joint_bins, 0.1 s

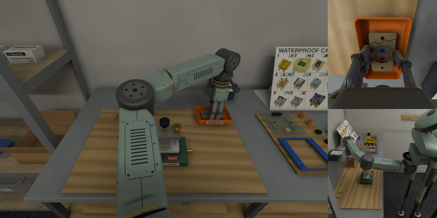R joints -17 102 89 77 78 94 30, 781 -223 899, 0 0 -100, 100 0 0, 55. Torso joints 617. Base. Head 0 39. Camera 242 0 1357, 78 0 -63, 0 -100 0

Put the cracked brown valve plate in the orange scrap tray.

128 128 128 128 128 128 128 99 128 128 128 128 128 128
